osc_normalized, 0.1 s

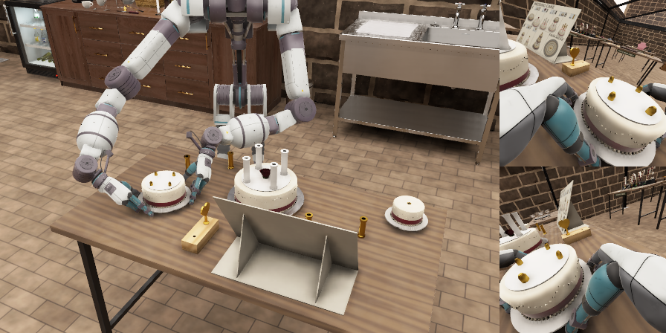R 737 -330 774, -35 60 -71, 87 50 -1, 88, tips 20 -15 151, 21 132 152, 8 54 93. L 654 -184 774, 34 -61 -71, -87 -49 1, 89, tips 21 17 150, 21 -131 152, 8 -54 93. Base. Camera 2110 132 1750, -86 -3 -51, -3 100 -1

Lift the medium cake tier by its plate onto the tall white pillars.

[0.001, 0.004, 0.044, 0.000, 0.000, 0.000, -0.21, 0.007, 0.005, 0.001, 0.000, 0.000, 0.000, 0.000, 0.000, 0.000, 0.000, 0.002, 0.047, 0.000, 0.000, 0.000, -0.21, 0.000, 0.000, 0.000, 0.000, 0.000, 0.000, 0.000, 0.000, 0.000, 0.000, 0.000, 0.000]
